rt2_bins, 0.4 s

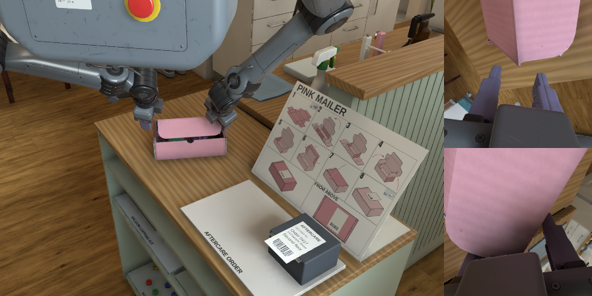R 538 -47 102, 65 19 -74, 42 72 56, 56. L 444 148 139, 52 17 -83, -85 1 -53, 40. Base. Camera -634 -249 801, 82 13 -56, 16 -99 1

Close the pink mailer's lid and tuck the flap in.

0 128 128 128 128 128 128 104 113 112 137 100 141 166 146 128 128 128
